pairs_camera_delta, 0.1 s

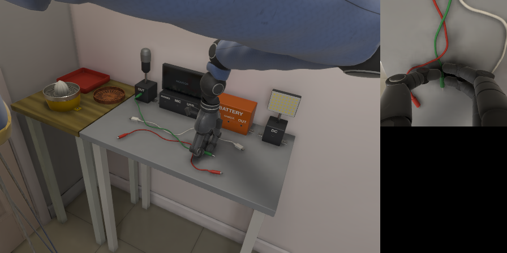R 46 88 958, -8 82 57, 55 -44 71, 3, tips 0 -16 159, 15 6 160, -15 12 160. Base. Camera 1415, 8 -82 -57

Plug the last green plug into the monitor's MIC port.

position x=+0 y=+1 z=+0 grip=-3 thumb thumb_x=+0 thumb_y=+5 thumb_z=-2 index index_x=+0 index_y=-1 index_z=-2 middle middle_x=+0 middle_y=-2 middle_z=-1 | base forward=+0 left=+0 turn_left=+0.0
